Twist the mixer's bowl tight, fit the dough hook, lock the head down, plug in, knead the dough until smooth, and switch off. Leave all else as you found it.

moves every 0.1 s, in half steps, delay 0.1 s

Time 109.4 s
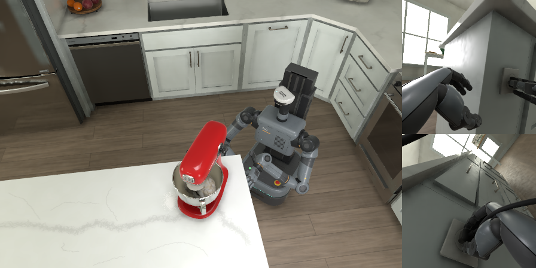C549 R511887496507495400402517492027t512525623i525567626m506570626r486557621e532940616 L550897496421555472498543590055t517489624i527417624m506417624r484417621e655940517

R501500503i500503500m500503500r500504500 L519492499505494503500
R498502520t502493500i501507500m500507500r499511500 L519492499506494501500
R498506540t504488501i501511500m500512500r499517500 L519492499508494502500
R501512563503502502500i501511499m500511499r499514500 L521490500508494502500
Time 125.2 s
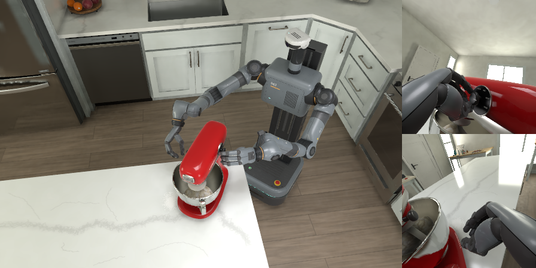C549 R468794474542568440411519459012t517533624i525561625m506561625r486561621e511799585 L519764451406528517532564570005t514459621i526427625m506448622r486441621e632820502

L508486526464504518500t506486494i499514496m500506498r500501500
L505484524468502516500t507486494m500507498r500503500
L507486525471502514500
L507486525477504512500i499510497m500508497r500503500
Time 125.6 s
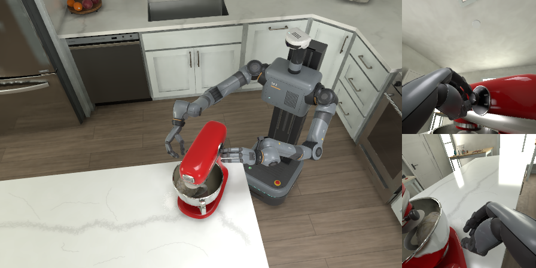C549 R468794474542568440411518459012t517533624i525561625m506561625r486561621e511799585 L520763451403520511523583551000t512456620i525437623m506446624r486442621e639818498

L508488523486504508500t507485494
Lr500502500
L507488525i499511497m500508497
Lt508484493m500509497
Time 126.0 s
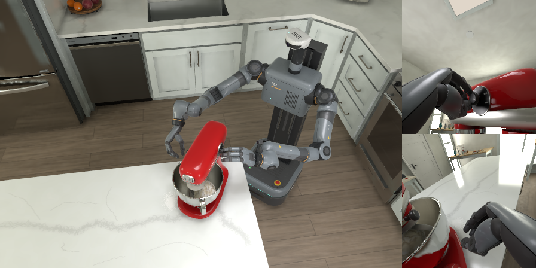C549 R468794474542568440411518459012t517533624i525561625m506561625r486561621e511799585 L520763451402516509519589541000t512455620i525437624m506447624r487445621e646812492

hold
L507488525500502500500i499512496r500501500
L506488526510502494500t508483493m500510496
L507490525525502489500e452550546
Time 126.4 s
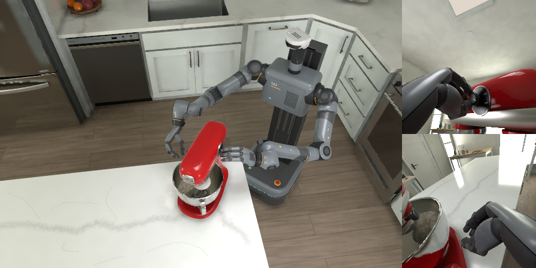C549 R468794474542568440411518459012t517533624i525561625m506561625r486561621e511799585 L520763451402516509519589542000t512456620i525437624m506447625r487446621e645812492

L509490524533502487500i499512496r500501500e452542546
L509488524534502485500i499513496e456528540
R506492510 L509490521535502483500t507482492m500510495r500501500
L506488522535502483500
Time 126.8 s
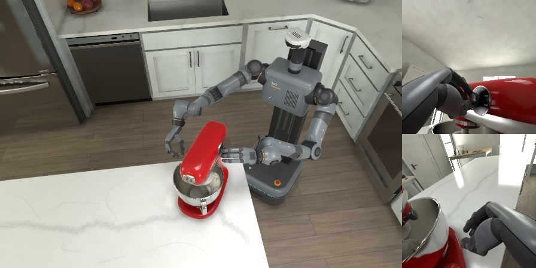C549 R468794475542568440411518459012t517533624i525561625m506561625r486561621e511799585 L520764452404524514527576559000t512455621i525437624m506447625r487447621e636820501

L508488523534502485500m500511495
L506488522536502486500e491488495
L506486522537500484500e498482487
L506484522535500483500r500501500
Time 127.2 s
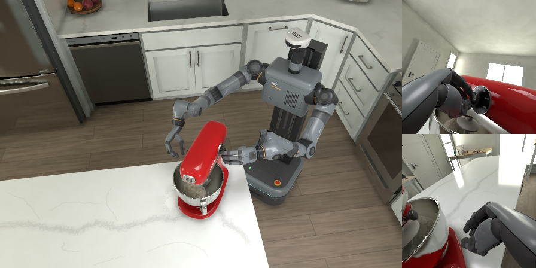C549 R468794475542568440411518459012t517533624i525561625m506561625r486561621e511799585 L520764452407530521535554576000t512455621i525437624m506447626r487448621e631819502

L504484521534502485500
L505484519534502485500
L505484519534502485500
L503484518534502485500i499514495
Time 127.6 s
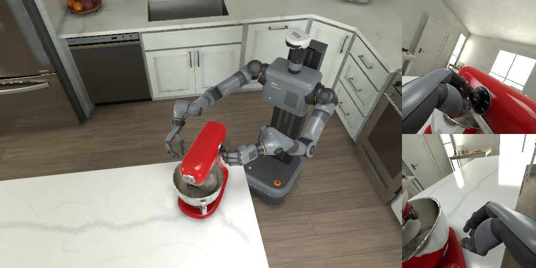C549 R468794475542568440411518459012t517533624i525561625m506561625r486561621e511799585 L521765453411535529540528588000t512455621i525437624m506447626r487449621e629815501

L504484516534500485500t507482492
L504484516534500485500
L504484516534502485500
L503484515534502485500
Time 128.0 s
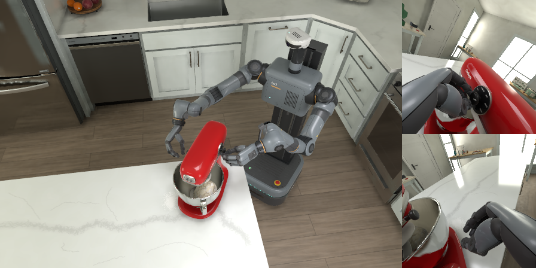C549 R468793475542568440411518459012t517533624i525561625m506561625r486561621e511799585 L521765453415536538541500591000t512455621i525437624m506447626r487449621e626809499

L502484513534500485500
L502484513535500483500
L503486511534500485500
L501486510530502487500
